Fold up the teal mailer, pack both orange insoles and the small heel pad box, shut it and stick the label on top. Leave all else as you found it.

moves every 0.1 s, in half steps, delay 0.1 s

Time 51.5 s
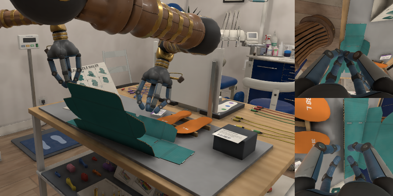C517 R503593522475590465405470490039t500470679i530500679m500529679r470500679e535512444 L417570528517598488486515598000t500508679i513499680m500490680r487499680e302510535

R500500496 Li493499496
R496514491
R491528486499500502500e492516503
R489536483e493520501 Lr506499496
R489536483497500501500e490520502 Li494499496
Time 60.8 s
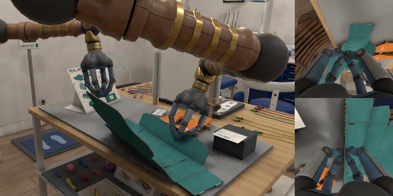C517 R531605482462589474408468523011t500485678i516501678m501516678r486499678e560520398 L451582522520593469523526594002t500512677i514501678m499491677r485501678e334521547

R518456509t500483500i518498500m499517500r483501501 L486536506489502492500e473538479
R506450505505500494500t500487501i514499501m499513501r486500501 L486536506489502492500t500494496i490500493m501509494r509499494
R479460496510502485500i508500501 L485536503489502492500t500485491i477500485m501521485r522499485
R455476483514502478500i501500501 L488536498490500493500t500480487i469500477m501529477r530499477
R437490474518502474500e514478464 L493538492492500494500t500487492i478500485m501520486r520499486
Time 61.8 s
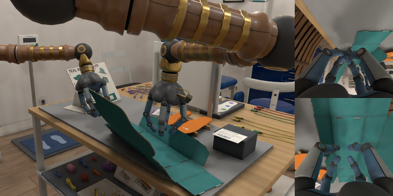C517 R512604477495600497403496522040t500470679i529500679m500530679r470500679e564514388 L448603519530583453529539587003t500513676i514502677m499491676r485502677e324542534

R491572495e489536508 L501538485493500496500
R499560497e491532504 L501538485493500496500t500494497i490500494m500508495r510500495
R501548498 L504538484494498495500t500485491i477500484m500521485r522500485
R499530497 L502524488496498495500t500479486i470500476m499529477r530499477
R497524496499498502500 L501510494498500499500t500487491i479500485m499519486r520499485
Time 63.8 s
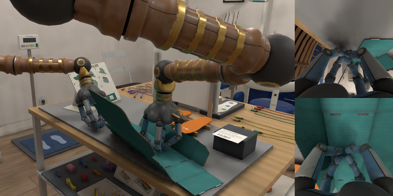C517 R512615477496600498402497521025t500479674i524499676m500524676r477499675e562520389 L448612516533579448530543585006t500514676i513501677m500489676r486501678e324549530

Rt500478510i510501505m500510505r487501506 L505500496496500498500t500495497i492500495m500507495r508499495
Rt500477509i510501504m500509504r487502506 L516500479485500490500t500486492i479501486m499520486r521499486
Rt500476509i510501504m500509504r487502506 L527500466474500484500t500479486i469501476m499530476r531499476
Rt500475509i509501504m500509504r487502506 L535502471476500485500t500486491i479501485m499521485r521499485
Rt500475509i508501504r486502506 L543500486481498488500t500493496i488500492m500512493r512499492e532530487
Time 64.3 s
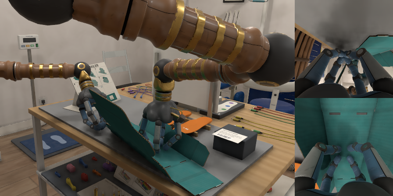C517 R511615477497600498402497521036t500474677i530500679m500529679r473499677e562520389 L454611512541566437534553578000t500511675i511502675m501492674r491501675e326557525

Rt500476509m501508504r486502506 L555498495t500500499i496500498m500503499r502499499e545512508
Rt500476508r486502506 L565498496500502500500t500504501i501500501m500497502r496498502e559500524
Rm501506502 L571494499505502503500i501500501r497498502e565490532
Ri504501502m501505502 L566488499509500505500m500499501
Rr487501505 L559484486512500506500
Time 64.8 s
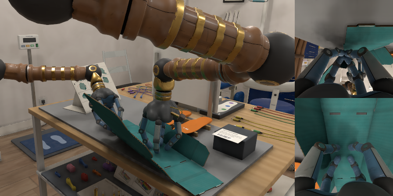C517 R512614477496600498402497521042t500471678i532501680m500533680r471501679e562520389 L469610512541566436535553577007t500515676i513502677m501489676r487500677e340556530

Rt500479507m501503501 L552484471513498509500t500490495i486499491m500514491r513499492
Ri503499501m501502501r486500505 L544488455514498507500t500481489i474499481m500526481r525499482
Ri502499501 L534492452512500506500t500479487i470499477m499529477r528499478e533482519
Rt500481507i502498501m501501501r486499505 L518496469t500486492i479500485m499520485r518499486
Rt500481506m501501500 L506498497t500493496i487500492m498512492r510499493
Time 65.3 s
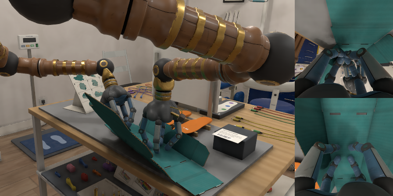C517 R512614477497600498402497521043t500470679i532501680m500532680r471501679e562520389 L479608503536574444531547582000t500510675i510501675m501491674r490500675e350552535

Rt500482506i501498500m501500500 L491494534502498501500t500499500i496501498m498504498r501500499
L483492563504500502500t500503502i502500502m499498502r496500503
Rt500483506i500498500m501499500r486499505 L488492584507500504500t500503501r497500502
L500498590509500505500e520462526
Rt500484505m501499499 L515504592508500506500
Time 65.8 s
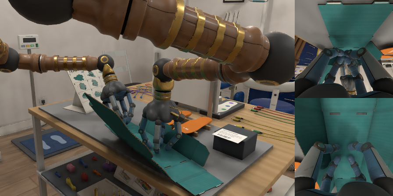C517 R511614477497600498402498521042t500470679i532499680m500532680r471501679e562520389 L477607523534578448530544585006t500514677i513502678m500488677r486500677e350546539

Ri499500500m501498499 L527508591506500505500t500491494i485500490m499514490r514500491
Rt500485505i498500499r486498505 L540512584505500503500t500482488i473500480m499526480r526500481e563476517
Rm499499499 L552516577t500480486i470500476m499529476r529499477e576476515
Rt500486506i498500499m499499500 L570518559t500488492i480500485m500520486r519499486
Rt500487506 L576518535497498496500t500494497i488500493m500511493r510500494
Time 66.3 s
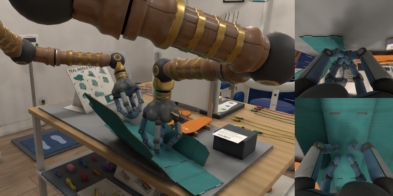C517 R512614477497600498402498521040t500470678i530499679m500530679r471501679e562520389 L491610544532579448530544585000t500511674i510501675m500492674r490501674e369540543

Ri499501500r485498505 L563512497490498493500t500501500i497499499m500503499r502500500
Rt500487505 L537506463486498488500t500504502i502499502m500497502r497500503
Rr485496505 L508502450489498490500
L486498450492498494500t500502501e467524490
Rr485495506 L476498442t500495498i491498495m498500500r507500496e457520491
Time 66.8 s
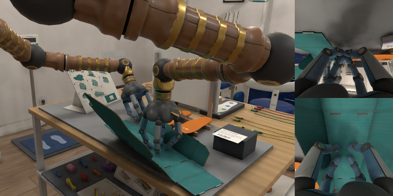C517 R512614477498600498402498521040t500470678i530500679m500530679r470501678e562520389 L495611537538571441532549581000t500515676i516502679m502498670r486502678e373546539

L473498439t500486492i477498485m498509494r520500486e455520492
Rt500488505 L477498436t500478485i466499473m498518485r530499475e459518492
L482494439t500486491i475499482m499511492r522500484e467512494
Rt500489505 L493490440502502501500t500493495i484498490m499503499r513499491
Rr485495506 L507490443504502502500t500499500i493498497m499495505r504499498
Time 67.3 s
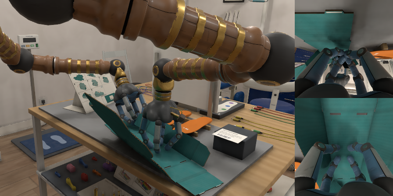C517 R512614477497600498402498521039t500471678i530500679m500530679r470501678e562520389 L490609522538572442532549581000t500512675i514502677m501499669r487502676e362549538

L523492444504500505500t500503501i499498500m499489508r499499501
L529494454504500505500t500503501
Rt500489505r485494506 L519496472
L507500490502500501500t500495498i490500495m500503498r507500496
Rt500489505 Lt500485492i479500485m500519486r520500486
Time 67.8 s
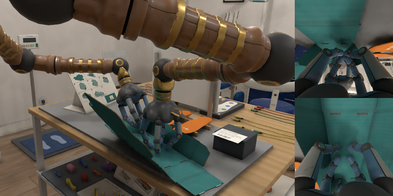C517 R512614477497600499402498521039t500471678i530500679m500530679r470501679e562520389 L494608512536574444531547583006t500515676i513501677m500490676r487502677e365549538

Rr485493506 L500500500t500477486i469500476m500530476r529499477
Lt500483489i475500481m500524481r523500482
Rt500490505 Lt500490494i484500489m500515490r515500490
Lt500497498i492501495m500507496r507501496
Rr485492506 Lt500503502i501501501m500499502r498501502
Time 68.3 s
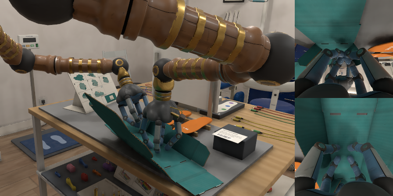C517 R512614477497600499402498521039t500471679i530500679m500530679r470501679e562520389 L494608513537574444531547583001t500512675i511501676m499491674r488502675e365549538

Rt500490504 L503502499t500503501i502501501m500498502r497501502
Lt500502501
Rr485492505
Lt500495497i492500496m500507496r507500496
Lt500485492i479500487m500519487r520500487
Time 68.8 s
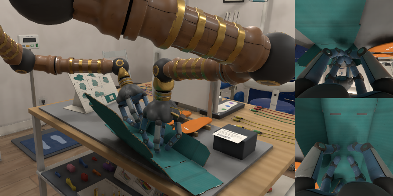C517 R512614477497600499402498521039t500471679i530500679m500530679r470500679e562520389 L494608513537574444531547583003t500513676i512502676m499491675r488502676e365549538

Lt500479487i471500478m500528478r528499479
Lt500487492i480499486m500519486r519500487
Lt500494496i489499493m500510494r510500494
Rr486493505 Lt500501500i498499500m499501500r501500500
Rt500491504 Lt500503501i502499502m499497502r497500502
Li501500501
L496500503t500502501i502500500m499498501r498500501
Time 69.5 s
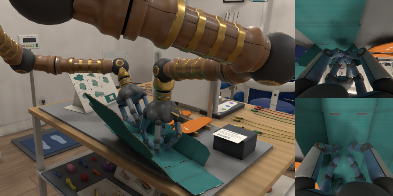C517 R512614477497600499402498521039t500471679i530500679m500530679r469499679e562520389 L494608513536574444531547583006t500514677i513501678m499489676r486502677e365549538

Rt500491503r487494505 L485498512502500501500t500511502i513500502m499487503r487500503e490490506
L473494522504500502500t500519501i528499503m499469503r471500503
L466492527504500502500t500524501i534499502m500464502r470499502
R503512495 L463492528504500505500t500523500r472499500
R503474495 L459490526508502506500t500514500i513500499r481498499
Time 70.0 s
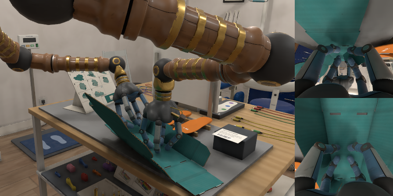C517 R512614477497600499402497521041t500469679i530500679m500530679r469498679e562520389 L487607519535577446530545584064t500540678i544500680m498456679r458502679e359547539

R508436497495502504500t500493503r488495504 L457490527511502508500t500506500i504500499m501496499e476470517
R514416503495500506500t500503499r502502499 L457488527511500508500i500500499m501500500r499499501e476466517
R525424509492500511500t500507498r510505496 L456486529510500507500i499500500m501502500r505500501
R539454516485500519500r511506496 L458486532506500505500
R554482522482500526500t500504499r508503497 L463488540505500503500i499500500r505500499
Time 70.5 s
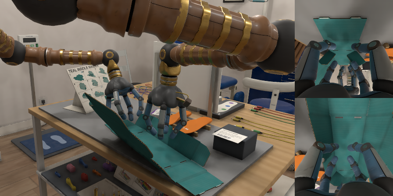C517 R516598478490599494403492522042t500468680i530500679m500530679r464498681e564512388 L476604527531583453527539588074t500546678i547500679m499453679r451500679e351540543

R560494527480498530500t500502499 L469490542505500503500i499500500m501501500
R563498526480498530500e487510547 L469490542504500505500i499500500r502500500e491478509
R563500526481500528500e482510556 L471488543503500504500t500499500e493476510
R554506522484500526500e478516559 L472490540504500502500i499500500m500501500e494482508
R531520510487500520500 L476504533504500502500i499500500
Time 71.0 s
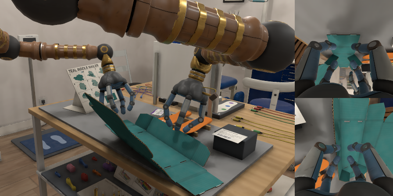C517 R532597485463590476408469525039t500471679i529500679m500530679r470500679e561515400 L468601539529585456526537589072t500545678i546500679m500454679r454500679e345535544

R511536497492500511500 L481518524m500501500
R490548488495500504500 L484526518502500501500
R479546484 L487526516504500502500
R486526488 L494514508
hold
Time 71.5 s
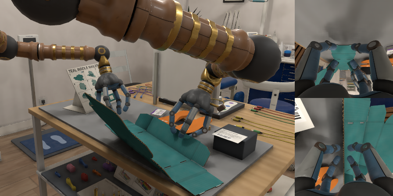C517 R532607484455585471411462527039t500470679i529500679m500530679r470500679e558523402 L463607545528587458526535590071t500545678i545500679m500455679r455500679e344536543

hold
L499500497
hold
hold
L496498498
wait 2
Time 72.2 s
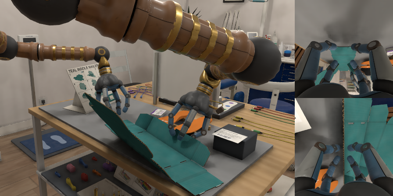C517 R532607484456585471411463527039t500470679i529500679m500530679r470500679e558522402 L463607545528587459526535590071t500545678i545500679m500455679r455500679e344536543

hold
Rt500504500i496500500m500496500r504500500 L501500498
Rt500505500i495500500m500494500r505500500 L499502497
Rt500505500i495500500r505500500 L499502497
Rt500505500i494500500m500494500r506500500 L499502497
Rt500505500i494500500m500494500r506500500 L500502496
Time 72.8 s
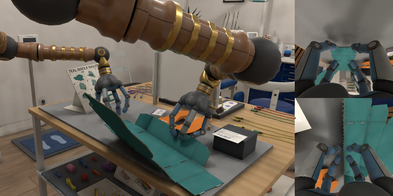C517 R532607484456585471411463527026t500477679i523500679m500523679r476500679e558522402 L463608545528587458526535590071t500545678i545500679m500455679r455500679e344537543

Rt500505500i494500500m500494500r506500500 L500504496
Rt500505500i494500499m500494499r506500499
Rt500505500i494500499m500494499r506500499 L501502498
Rt500505500i494500500m500494500r506500500 L501502498
Rt500505500i495500500m500495500r505500500 L499502497
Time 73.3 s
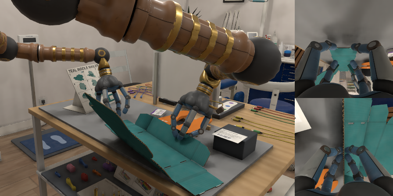C517 R532607484456585471411463527010t500485679i515500679m500515679r485500679e558523402 L463609545528587458526535590071t500545678i545500679m500455679r455500679e344537543

Rt500505500i495500500m500495500r505500500 L499502497
Rt500500499i499500499m500500499r506500499 L499502497
Rt500505497i492500496m500492496r507500496 L499502497
R497498496502500501500t500514491i479499487m500478486r520501487 L499502497
R500492496507500504500t500523486i467499477m499467477r530501477 L499502497
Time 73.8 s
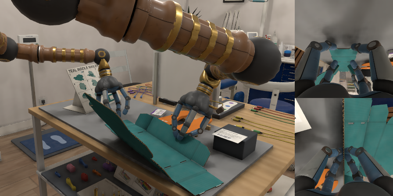C517 R532607483456585472411462527005t500487678i512501679m501512679r488499679e558523401 L463610545528587458526535590071t500545678i545500679m500455679r455500679e344538543

R503486495512500506500t500524484i466499474m499465474r533501475e507500479 L499502497
R504482493515500510500e508502472 L499502497
R504484493515500510500t500522485 L499502497
R500490496510500507500 L501502498
L503502495
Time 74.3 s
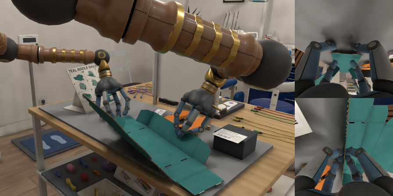C517 R533603483450584481414454522002t500489677i511501678m500511678r489499678e560523394 L463611545528587459526535590071t500545678i545500679m500455679r455500679e345538542

L512502477e516500504
L524502458e523502503
R499498497502500501500 L530498450t500500501e527506500
L530494452e527506500
R498506499495500497500 L518484471e518498505
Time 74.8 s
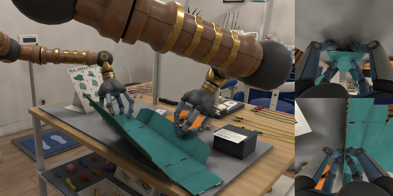C517 R533603483450584481414453521002t500489677i511501678m500511678r489499678e560524394 L470611535527587459526535590071t500545679i545500679m500455679r455500679e348539543

R496512503489500492500 L506472489
R495514506485500490500i468497475m500466474r532502475 L500466496
R494514503487500491500 L502464492
R492514498492500494500 L510446481
R493512492 L518428469e519472515
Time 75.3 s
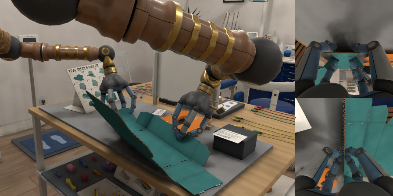C517 R532607484455585472411462526002t500489678i511501678m501511678r489499677e558523401 L471601532528587459526535590071t500545679i545500679m500455679r455500679e349536544

R493508492 L526426459t500499499e525466517
L530432450e533472515
L536442444e539480511
L539452439e545484510
L541462434e550488508
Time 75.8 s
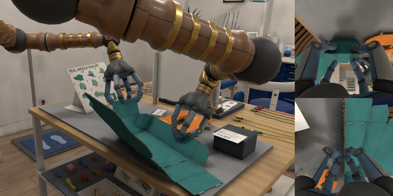C517 R532607483456585472411462526002t500489678i511501678m501511678r490499677e558522402 L481583517527587459525535590070t500545679i545500679m500455679r455500679e357528548

L541472434e552494505
L539486439i499499500e547502500
Rm499467475r531503476 L532496447e542506497
L528504451e539508495
L526510455e537512494
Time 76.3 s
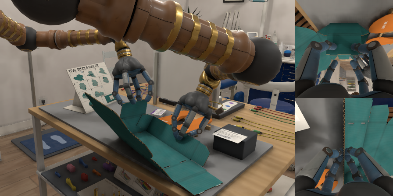C517 R532607483456585472411462526002t500489677i511501678m501511678r490500677e558522401 L491581502527587459526535590070t500544678i545501679m500455679r455500679e368527549

L527520458i498499500e536516492
L522526462e530518491
L512518477
Li498499499
hold
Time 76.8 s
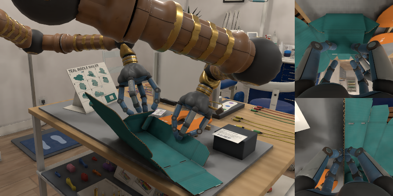C517 R532607483455585472411462526002t500489677i511501678m501511678r489500677e558523401 L495586497527587459526535590070t500544678i545500679m500455679r455500679e374530547

Ri468496475 L497496501
L483482523
L467468546i499499500
L456472563e455484508
L454484566i500499501e454488505
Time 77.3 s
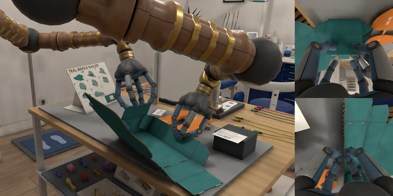C517 R532607483455585472411462526002t500489677i511501678m501511678r489500677e558523401 L489581505528587459526535590070t500544678i544500678m500455679r455500679e366527549

L453496568e456494502
L454504566e458500498
L456512567i500501500e461502497
L455516564e463504497
L454516566i501501500e466504496
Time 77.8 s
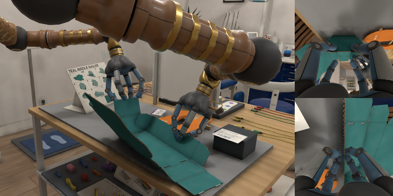C517 R532607483456585472411462526002t500489677i511501678m501511678r490500677e558523401 L475583526528587458526535590070t500544678i544500679m500455679r455500679e353527548

L457510561e472500497
L474504536
L490500511
hold
hold
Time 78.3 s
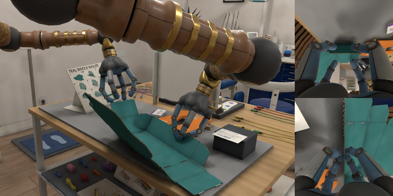C517 R532607483456585472411462526002t500489677i511501678m501511678r490500677e558523401 L471584533528587458526535590070t500544678i545500679m500455679r455500679e348527548

hold
hold
L501498498
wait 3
R499498497
Rt501521485i467495475m498466474r531504476
R499500497502500501500
hold
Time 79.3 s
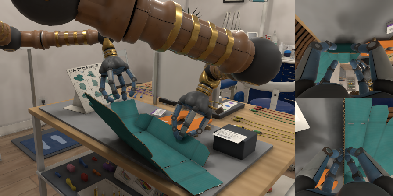C517 R532607483455585472411462526002t500489677i511501678m501511678r489500677e558523401 L471584533527587458526535590070t500544678i545500679m500455679r455500679e348527548

R499498497
hold
hold
hold
R498498499498500499500t500515491i477496484m498476484r522504485 L505480491502500501500t500498501i496500500m500503501r504500500
Rt500504497i494498496m499493496r506502496 L510464485504500502500t500492501i490500500m500508501r510500500
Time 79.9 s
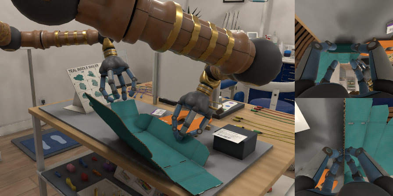C517 R532607484455585471411462526003t500489678i511501678m501511678r489499678e558523401 L472581532527587459525534590068t500543679i543500679m500456679r456500679e348526548

R499500497t500498500i502499500m499502500r498501500 L512458481505500503500t500489500i487500500m500512500r513500500
R500500496501500498500t500498500i502499500m498503500r497501500 L514464478506500505500t500488500i488500500m500513500r512500500
Rt500497500i502498500m498503500r497501500 L523480469510502507500t500493497i490500496m500511496r510500496e542466515
R501496498i503498500m498502500r497501500 L531494458513502509500t500499500i497500499m500502499r503500499
R511478506t500493500i507499500m499507500r493501500 L533500454515500510500t500497499i495500498m500505498r505500498
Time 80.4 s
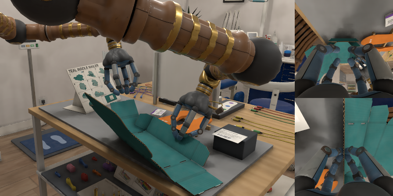C517 R532607483456585472411463526010t500485678i515500678m500515678r485500678e558523401 L477576526522591466524529593041t500531677i529500677m500471677r471500677e357518552

R522458509t500492500i509499500m500508500r492501501 L533502454515500510500t500489496i485500494m500515494r515500494
R535450493t500494501i506500501m500507500 L533504454516500508500t500500501i501500501m500499501r499500501
R544456469t500498501i503500501m500503501r497500501e514472482 L533504454518500509500t500494497i491500496m500508496r509500496e572472504
R548468442e520476458 L534506452515500510500t500505503i509500504m500492504r491500504e577470500
R550482427e519486438 L534508452513500509500
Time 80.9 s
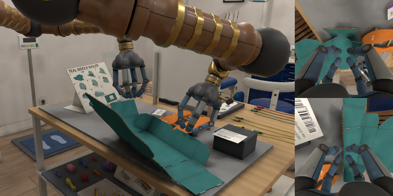C517 R542596478456585472411463526025t500478679i522500679m500523679r478500679e562516395 L486578514513597480522517596029t500525676i522500675m500477675r478500675e375511553

R541494431513502498500 L532512456511500508500
R528498447525506495500 L529514457511502508500
R521498455531508493500 L528518458510502507500
R519500456531506492500 L528520458507500508500
R519500456533506493500e493520388 L528522460507500508500
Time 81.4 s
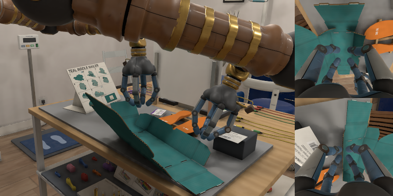C517 R551596464460591493410462522024t500478679i522500679m500522679r478500679e565518366 L495583503505599489521510597039t500529679i529500678m500471679r470500678e394509549

R518502457533508493500e484524388 L528524460508500506500
R519502456533508493500e475530388 L528526463508500506500
R518502457533506493500 L527526462506500505500
R518504457533508493500 L527526462506500505500e562502472
R517506459533508493500 L523532465506500505500
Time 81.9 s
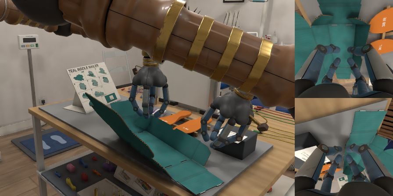C517 R557598452469591528408463516024t500478679i522500679m499522679r478500679e557527334 L504591491497600496521504598039t500529679i529500678m500471679r470500678e412509542

R516516461532506494500 L514558478504500505500
R513532466532506499500 L504588493
R509562475529504506500 L497594501e504550484
R506580485523502512500 L495580502e502538488
R502554492513500509500 L497560501
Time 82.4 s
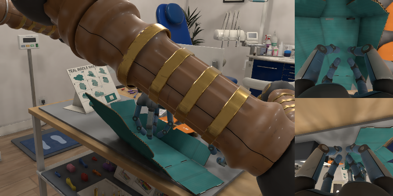C517 R561610446467580550410458509024t500478679i522500679m499522679r478500679e539545316 L505611490495600497521504598039t500529679i529500678m500471679r470500678e417519537

R499518497 L498546499
L497524501
Lt500504502r498501502
hold
Lt500505503r497502503
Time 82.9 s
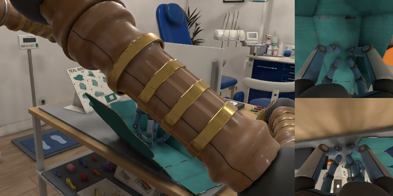C517 R561612446466579552410456508024t500478679i522500679m499522679r478500679e538548317 L505615490497600498521502598036t500527677i529500678m500471678r472499677e416521536

Lm500499501
R498498499 Lt500506503r496502503
R492498511505500503500t500505500i495500500m501494500r505500500 Lt500507504
R482498534512500506500 Li501500501r495502504
R472500537515500510500t500505500i495500500m500494500r505500500e489528517 L494520499t500508504
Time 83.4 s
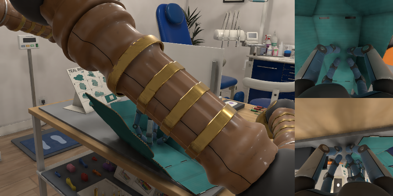C517 R559612449465576555412454507016t500482679i519500679m501518679r481500679e536550318 L505614490497600499521502598036t500527678i530500679m500471678r473499678e416521536

R459500522511500508500t500505500i494500500m499495500r505500500 Lm499498501r494502504
R444498507507500504500t500505500i494500500m497501503r505500500 Lt500509504r493502504
R434494497504498502500t500505500i493501499m498506506r506500500
R431492498t500506500i492501499m498510509r506500500 Lt500509504i500499500r491502504
R427494505t500508498i491502498m498511509r506500499 Lt500509504m500498501
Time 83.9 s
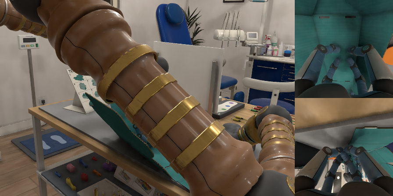C517 R546610449462571559413450503000t500486681i516500682m502499672r487500681e530554313 L505614489497600499521501598038t500528678i530500679m500471679r473501678e416521536

R429494519498500499500t500510498i490501498m498509509r507500499 Lr490501504
R443488527496500498500t500507496i489499494m498506504r508499496 Lr489501504
R453488534495500497500t500508496i487499494m499504503r511500495e519494519 Lt500510505
R460490542495500497500t500509495i486499493m499504502r512501494e530492534 Lr488501505
R472494537495500497500 Lt500511505
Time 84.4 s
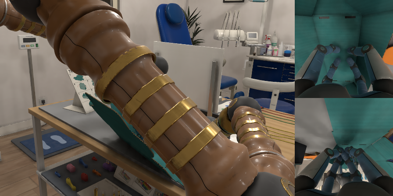C517 R532608458463574556412452505000t500487681i515501683m502500674r487500681e532555317 L505614490497600499521502598038t500528678i530500679m499470679r473500678e416521536

Rt500508496r511500495 Lr488501505
R502496488m499504502 L493522501t500512505r487501505
R514492451498500499500m499505502
R516490422497498496500t500507496 Lt500513505m501498501r486501505
R508492407494498495500
